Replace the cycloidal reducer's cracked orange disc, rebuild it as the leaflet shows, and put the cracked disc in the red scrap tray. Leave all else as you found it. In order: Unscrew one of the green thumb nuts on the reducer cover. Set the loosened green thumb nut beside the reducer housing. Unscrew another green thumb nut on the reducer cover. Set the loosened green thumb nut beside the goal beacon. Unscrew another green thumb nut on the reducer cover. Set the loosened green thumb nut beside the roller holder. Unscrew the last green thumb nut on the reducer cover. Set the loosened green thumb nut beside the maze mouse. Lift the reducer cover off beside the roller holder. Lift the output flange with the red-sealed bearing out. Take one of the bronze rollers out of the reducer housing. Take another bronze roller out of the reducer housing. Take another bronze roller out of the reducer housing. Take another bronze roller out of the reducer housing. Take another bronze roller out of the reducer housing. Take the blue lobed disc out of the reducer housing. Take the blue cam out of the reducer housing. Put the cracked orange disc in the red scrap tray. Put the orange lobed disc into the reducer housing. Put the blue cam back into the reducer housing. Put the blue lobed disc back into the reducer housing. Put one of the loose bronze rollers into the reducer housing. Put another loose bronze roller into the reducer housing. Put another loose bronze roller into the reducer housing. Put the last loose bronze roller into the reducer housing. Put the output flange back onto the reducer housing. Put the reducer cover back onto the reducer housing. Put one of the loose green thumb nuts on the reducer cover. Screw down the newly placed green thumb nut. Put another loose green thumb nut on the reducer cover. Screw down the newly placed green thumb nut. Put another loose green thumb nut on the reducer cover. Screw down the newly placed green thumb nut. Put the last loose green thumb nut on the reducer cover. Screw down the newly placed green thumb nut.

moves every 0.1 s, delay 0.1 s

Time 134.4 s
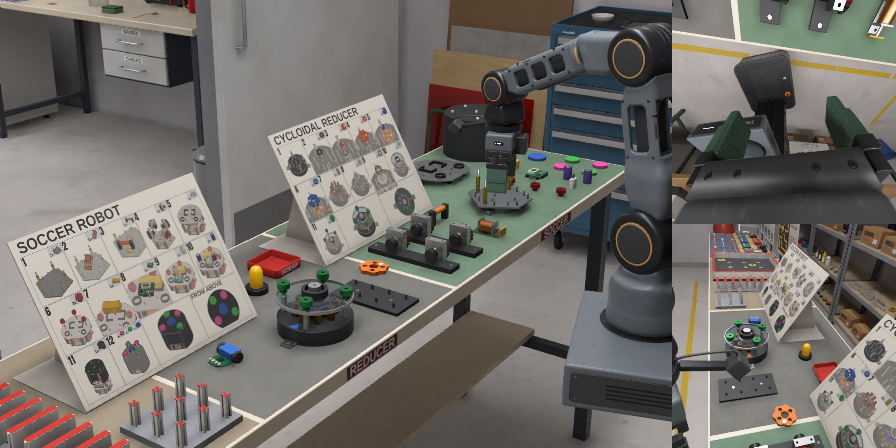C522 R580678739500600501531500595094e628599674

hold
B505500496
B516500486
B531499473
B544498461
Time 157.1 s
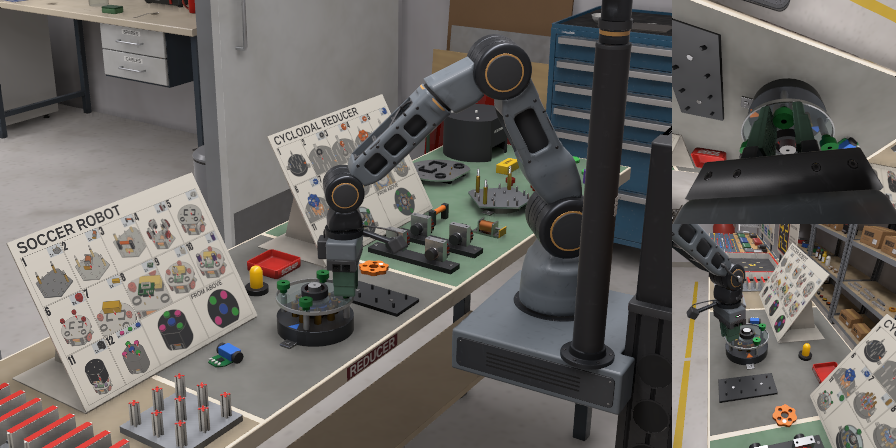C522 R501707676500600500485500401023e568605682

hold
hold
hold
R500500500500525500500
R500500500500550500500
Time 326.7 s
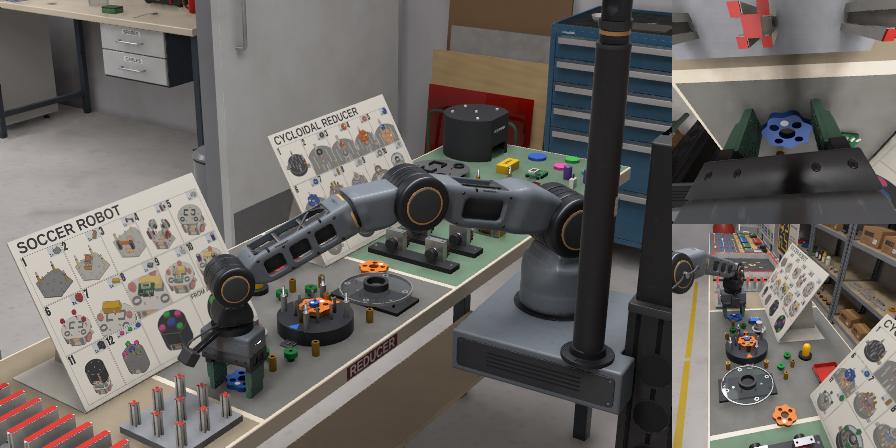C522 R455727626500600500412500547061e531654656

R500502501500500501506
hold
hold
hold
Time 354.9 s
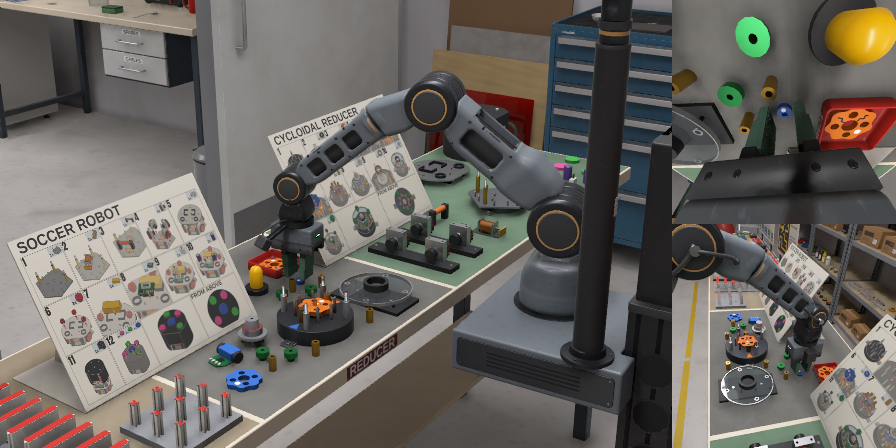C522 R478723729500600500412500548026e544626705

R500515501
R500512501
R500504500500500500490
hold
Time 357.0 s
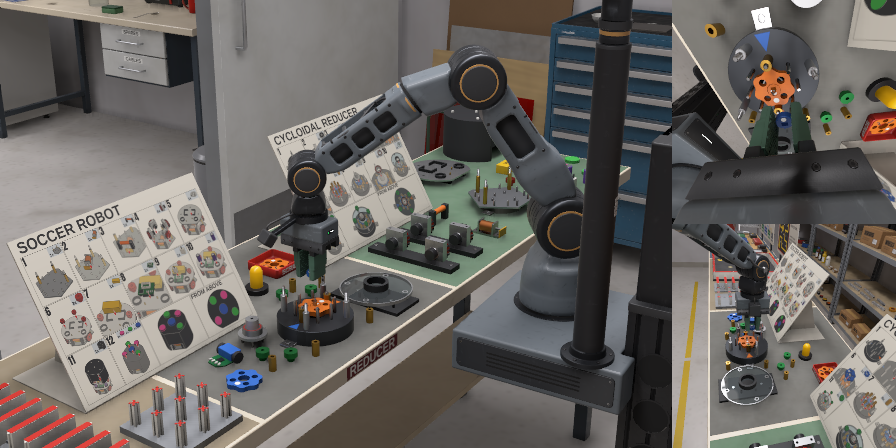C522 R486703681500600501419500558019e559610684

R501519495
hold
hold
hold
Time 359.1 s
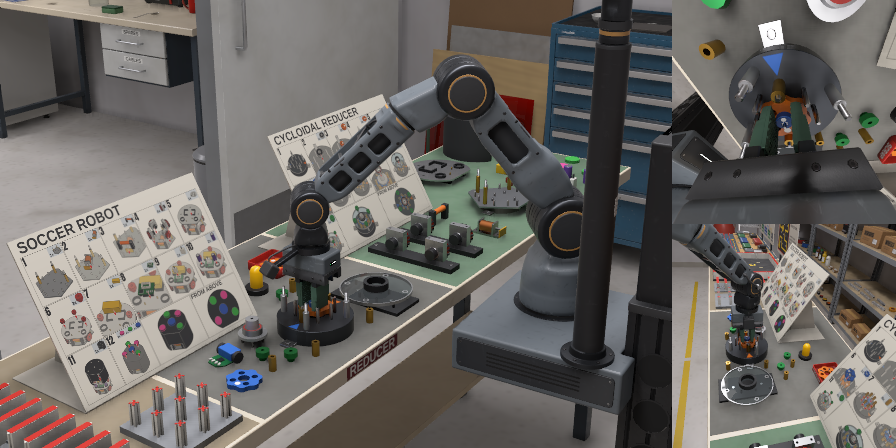C522 R486715678500600500419500558019e553613682

hold
R500501500500501500510
R500501500500501500506
hold
hold
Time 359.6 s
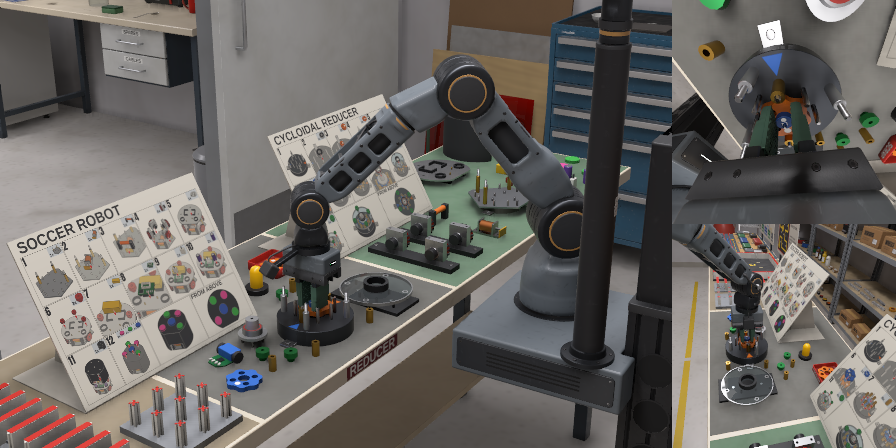C522 R486715678500600500419500559019e553613682

hold
hold
R500495500
R500485500
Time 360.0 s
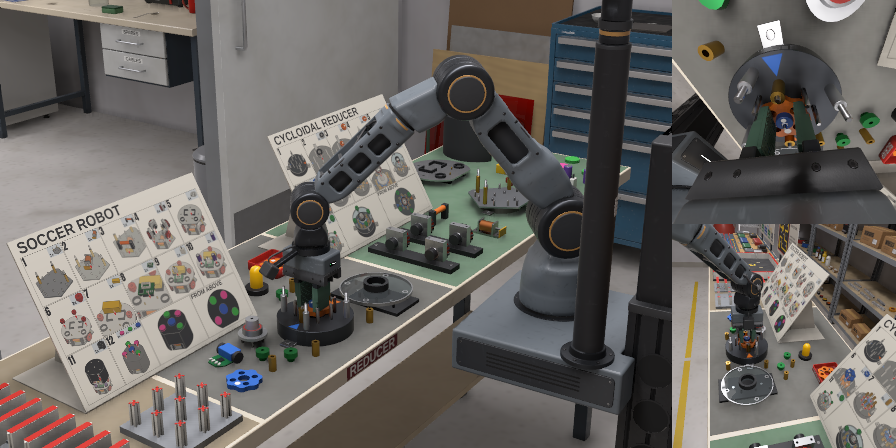C522 R486715678500600500419500559025e553613682

R500476500
R500473500
R496472493500499500540
R489472482500498500540
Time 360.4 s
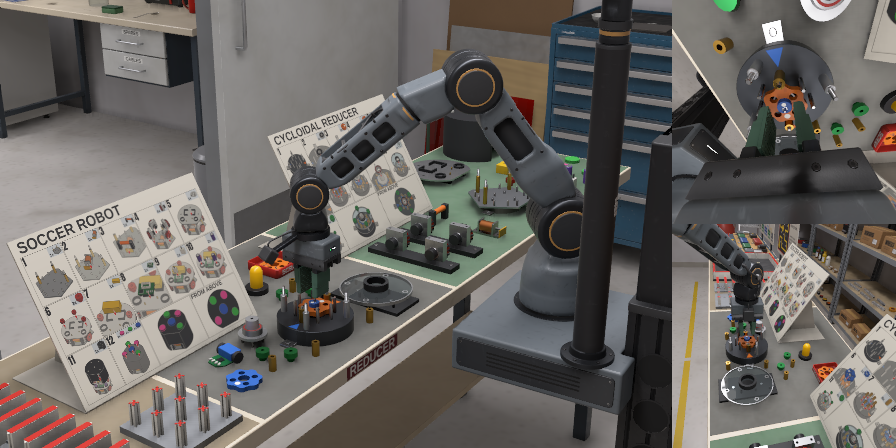C522 R486707678500600500419500559025e557610682

R480479467500497500540
R473492454500497500540
R469504447500496500540
R466510443500496500533
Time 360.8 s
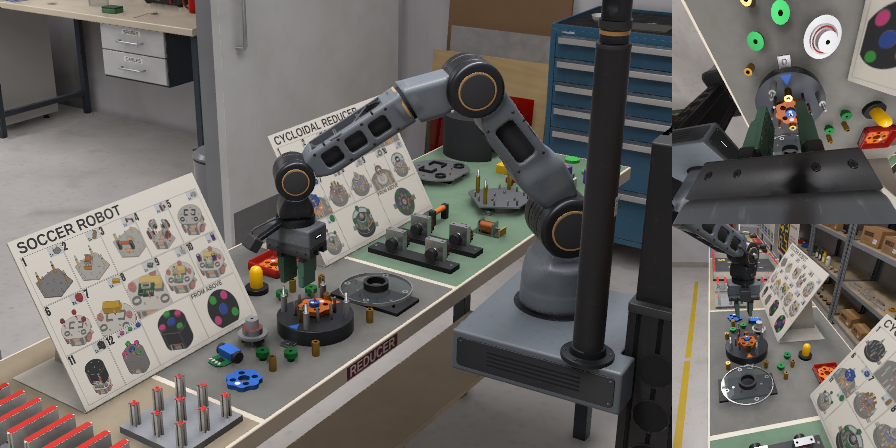C522 R478698665500600500417500556034e555613677

R467516444500496500500
R468522446500496500500
R470530449500496501500
R473539456499497501500
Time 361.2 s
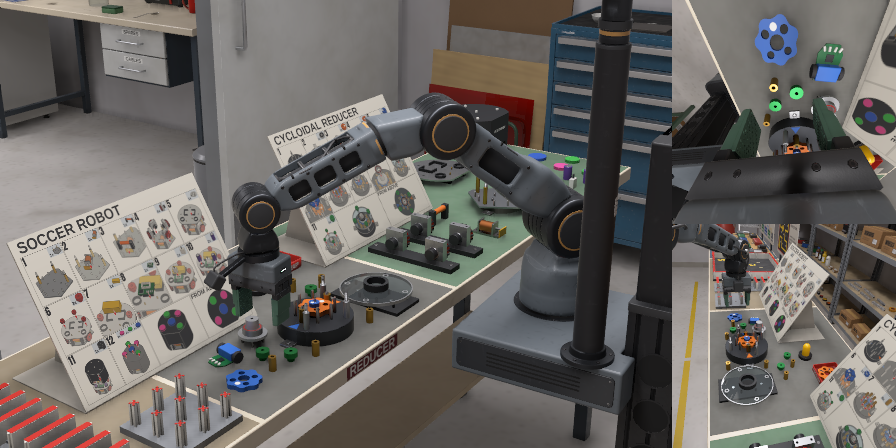C522 R464704641501600501414500551067e541629665

R480541468499497501500
R489537483
R496526493
hold
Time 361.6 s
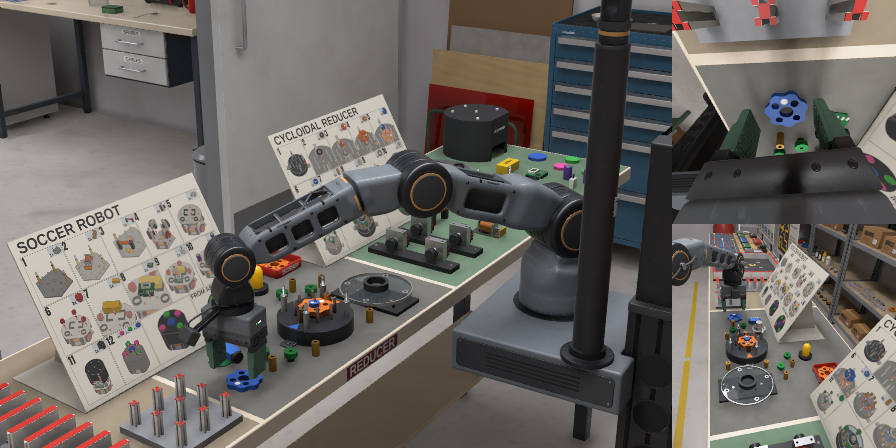C522 R456720626500600501412500547067e532649657

R499502500
hold
hold
hold
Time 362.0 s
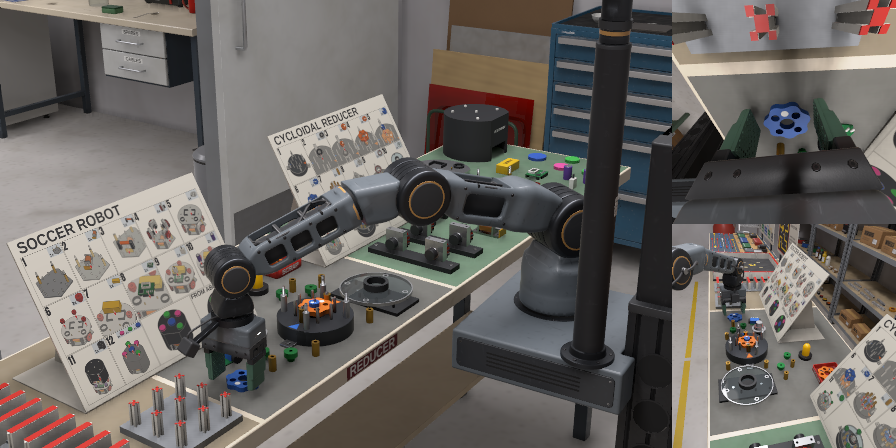C522 R455723626500600500412500547067e532651657

hold
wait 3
R500507501
R500514501
R500511500500501499500
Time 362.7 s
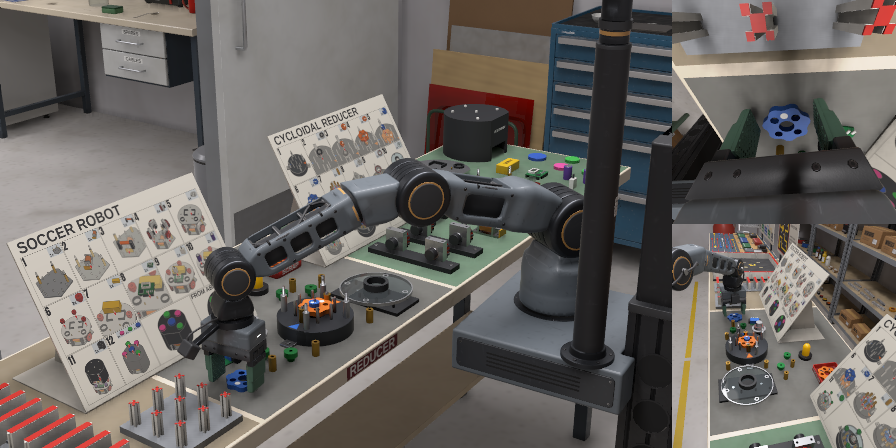C522 R455725626500600500412500547067e531652657

R501504500500501499488
R501500500500500500500
hold
hold
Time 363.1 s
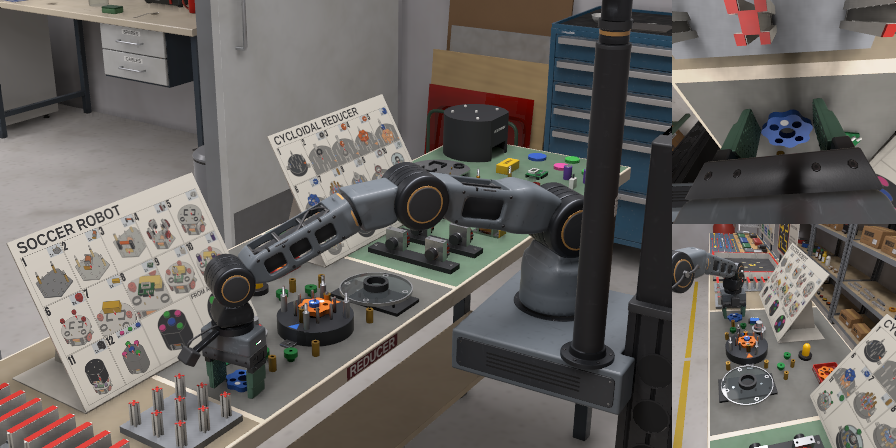C522 R456727626500600500412500548062e531653657

hold
hold
R500498501
R500488501
R502476503
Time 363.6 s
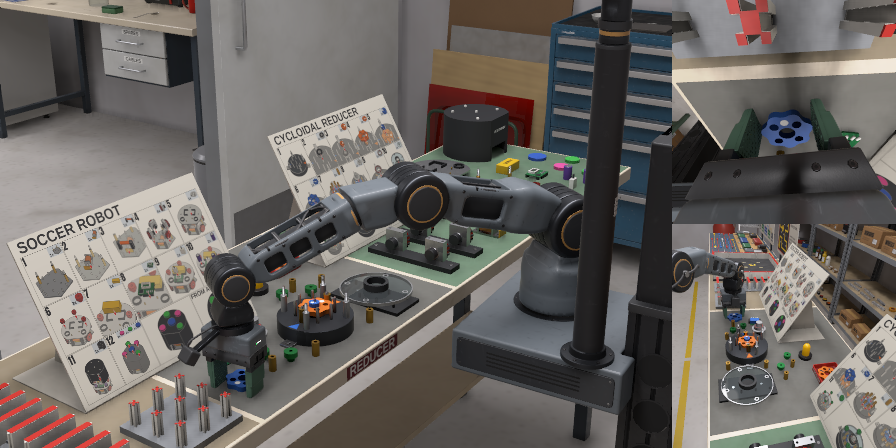C522 R456727626500600500412500548061e531653657

R507464512500501500500
R513457523500502500500
R520457534500503500500
R525463543500503500500
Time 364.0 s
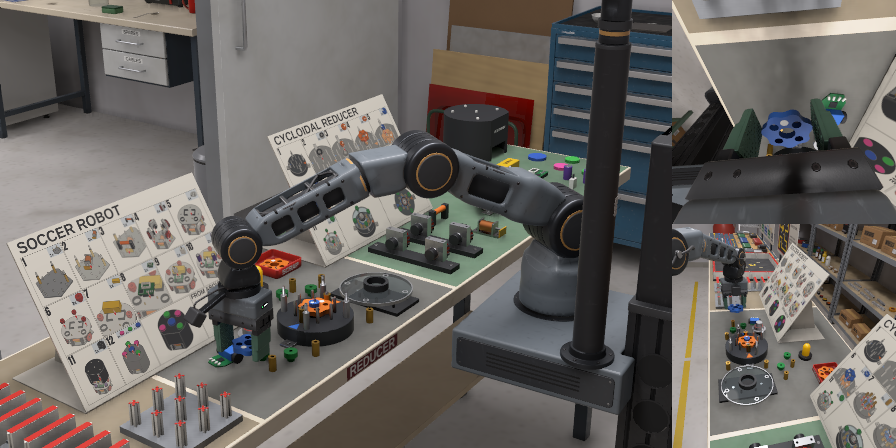C522 R459711633499600500413500549061e535640660

R528471549500504499500
R530478552500504499500
R531485553501504499500
R531492553501504499500
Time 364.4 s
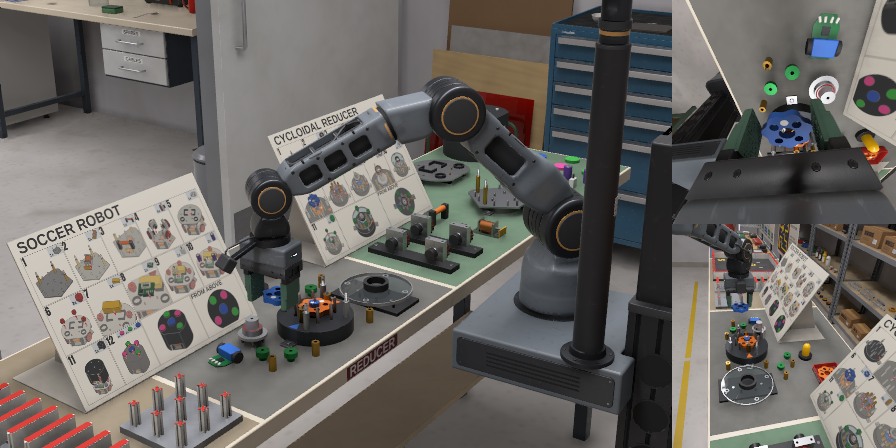C522 R472699654499600499416500554061e547620671

R528502548500504499500
R523512539500503499500
R514521524501502500500
R507527512501501500500
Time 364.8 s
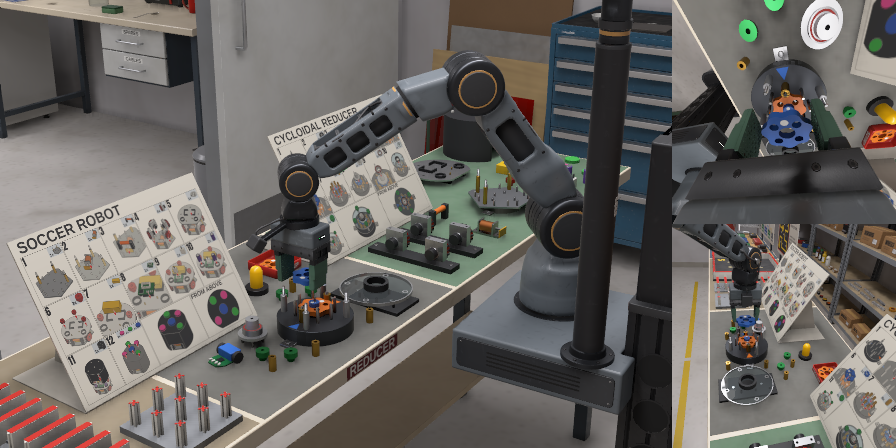C522 R483701673500600499419500559061e557611680

R502527504
R501523502
R501513501
hold
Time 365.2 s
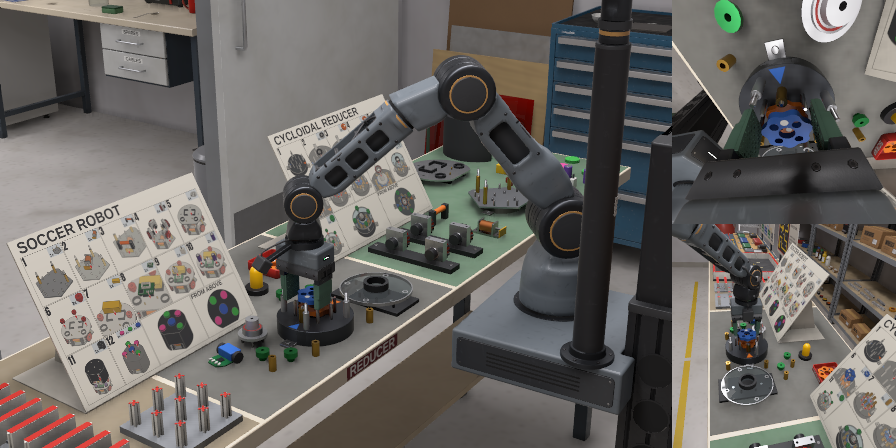C522 R484712675500600500419500559061e554613681

hold
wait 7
R499501500
R499503500
R500505500
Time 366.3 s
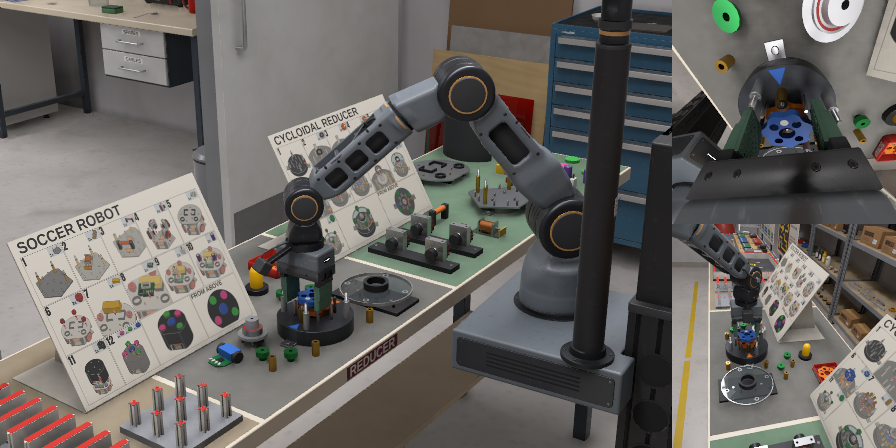C522 R484712675500600500419500559061e553614681

R501504500
hold
R500502500
hold
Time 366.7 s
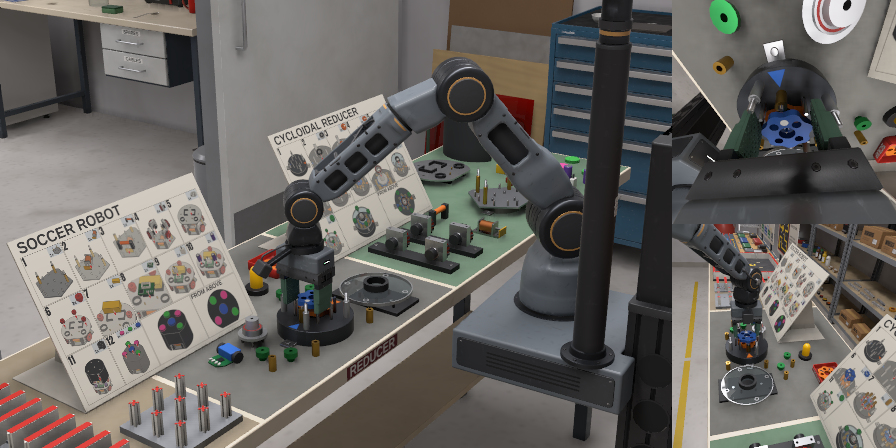C522 R483713675500600500419500559061e553614681

hold
R500500500
R500499500
hold
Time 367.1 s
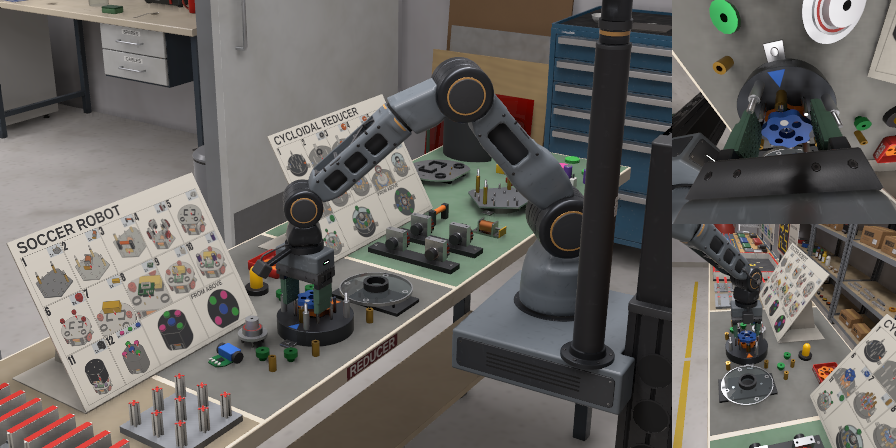C522 R483713675500600500419500559061e553614681

R499501500
R499501499
hold
R501501498
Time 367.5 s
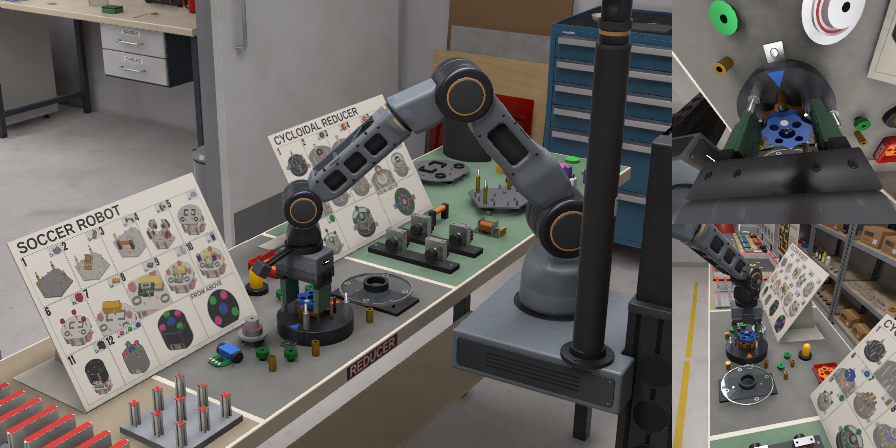C522 R483713675500600500419500559061e552614681

R502501499
R502501500
R501501502
hold
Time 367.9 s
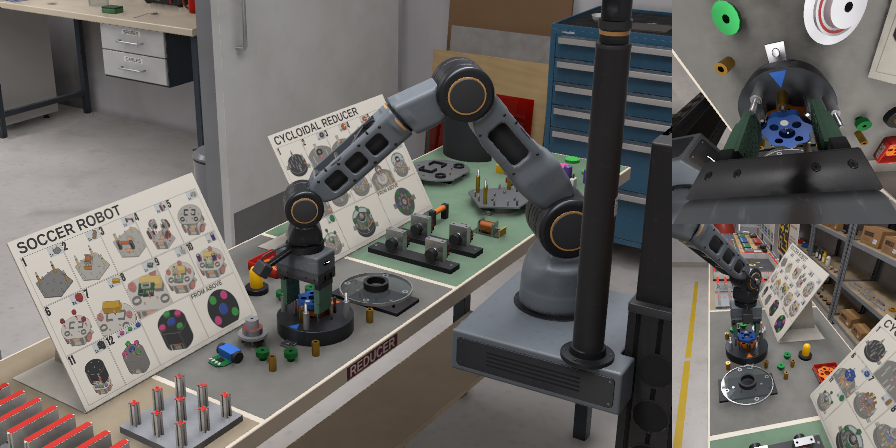C522 R484713675500600500419500559061e553614681

R499500502
hold
R499500500
R499500499
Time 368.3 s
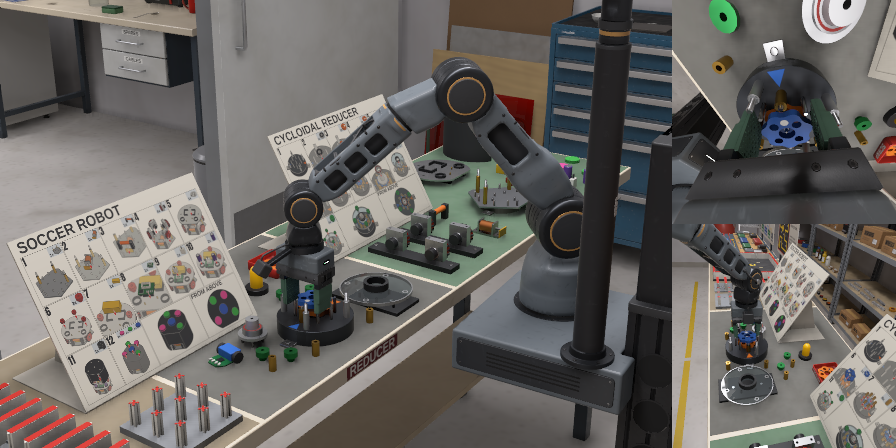C522 R483713675500600500419500559061e553614681

R500500498
R500501499
R500501500
hold
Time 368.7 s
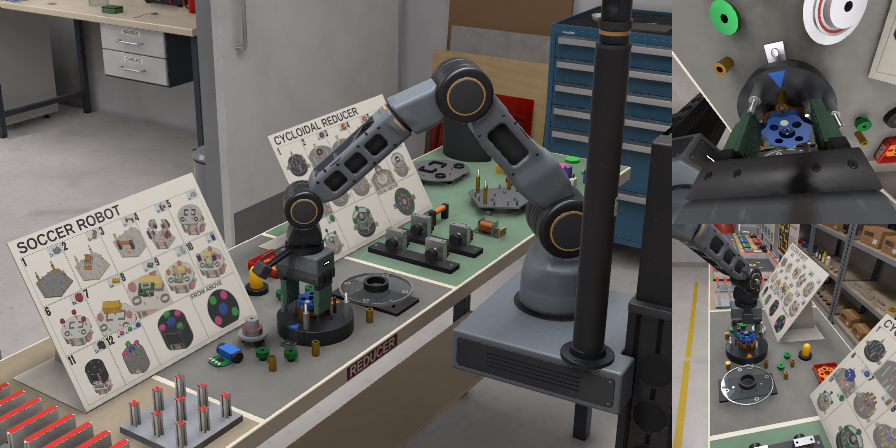C522 R483713675500600500419500559061e552614681

hold
R500504500
R500507500
hold
hold
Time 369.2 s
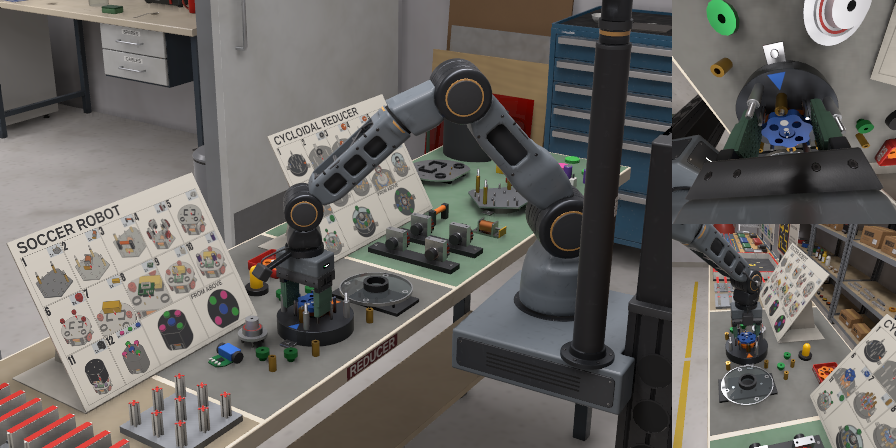C522 R483715675500600500419500559061e552615681

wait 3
R500500500500500500510
R500500500500500500506
hold
hold
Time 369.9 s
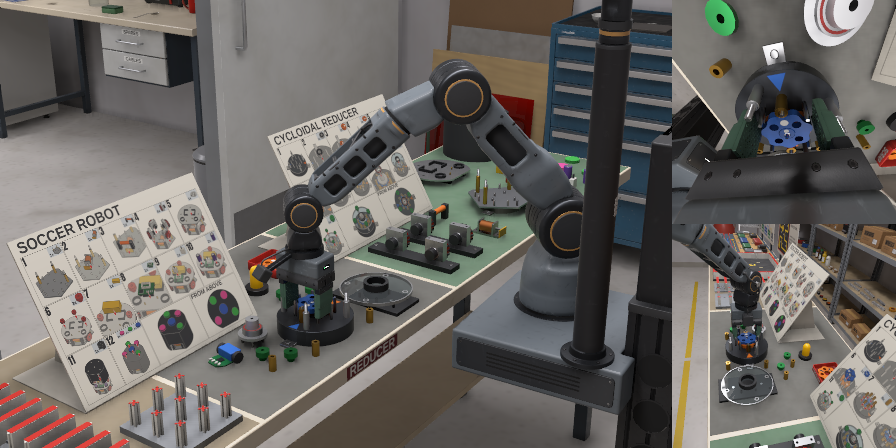C522 R483715675500600500419500559069e552615681

R500495500
R500484500
R501476501
R501472501500501500500
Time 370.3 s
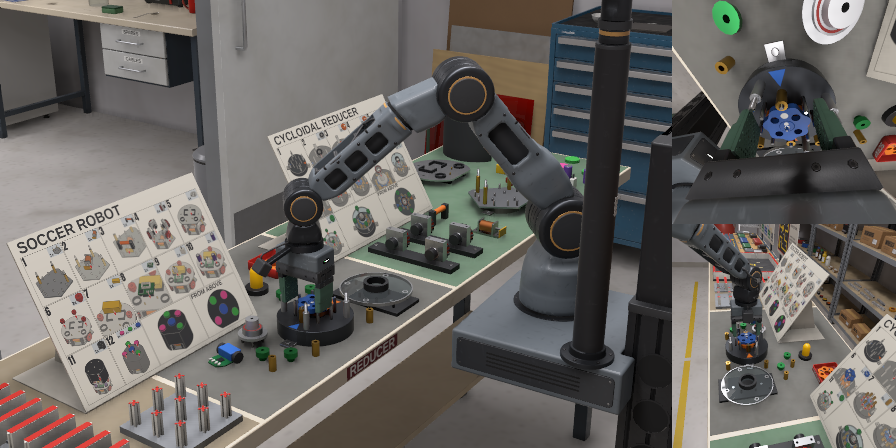C522 R483711675500600500419500559067e553614681

R500471509500507500460
R500472522500516500460
R501481539500527500460
R502494554500538500468
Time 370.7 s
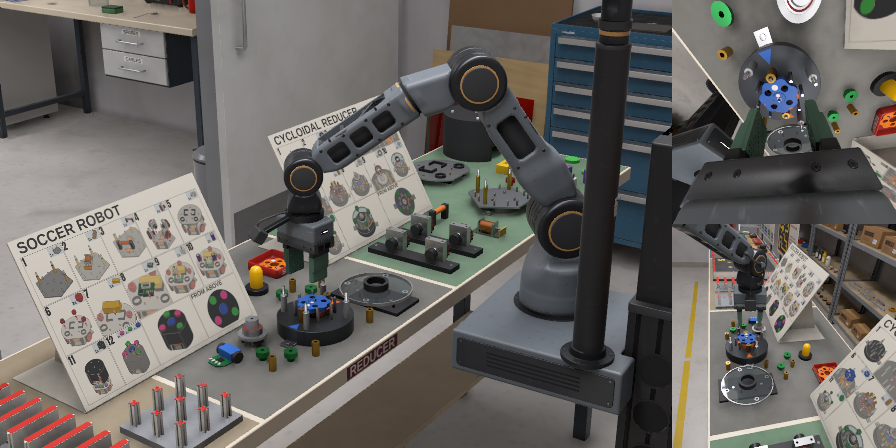C522 R484699681500600500431500572045e559610683

R502506563500544499500
R502514567500547499500
R501523565501546500500
R501532559501541500500
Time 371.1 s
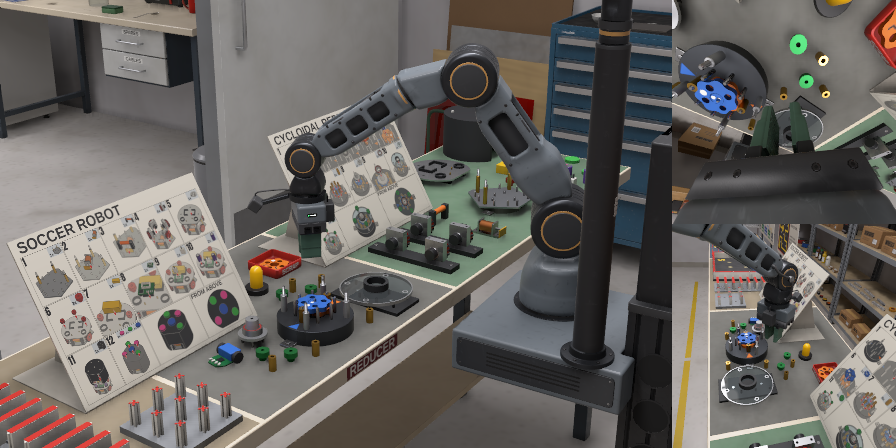C522 R484702709500600499490501600017e558611692

R501537546501532500500
R501535527501519500500
R501525511501508500500
R500512503
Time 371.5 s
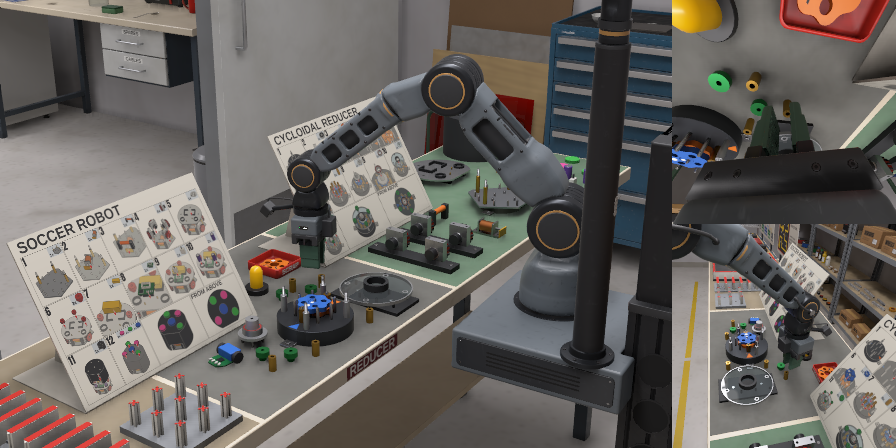C522 R485716726500600500530500595017e551617702

hold
hold
R500500499500500500500
hold
R500500500
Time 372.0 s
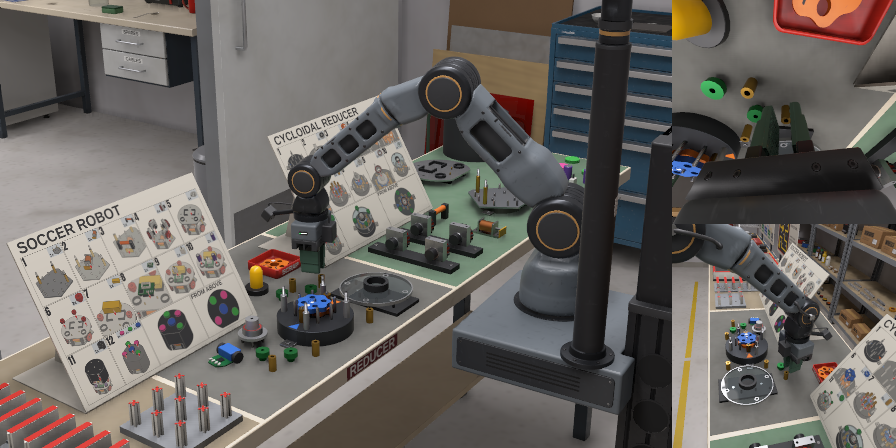C522 R485718726500600500531500595017e550619703

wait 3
R500509500
R500516500
R500512500
R500503500500500501493
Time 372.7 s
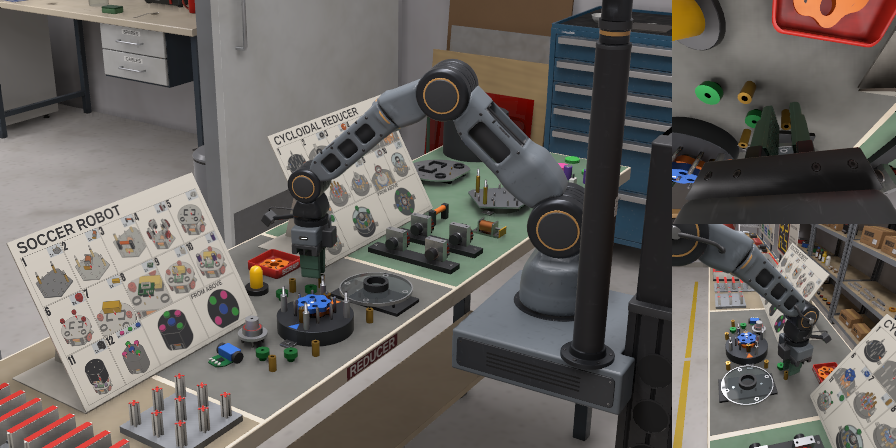C522 R485722726500600500531500595017e548620703

hold
hold
hold
hold
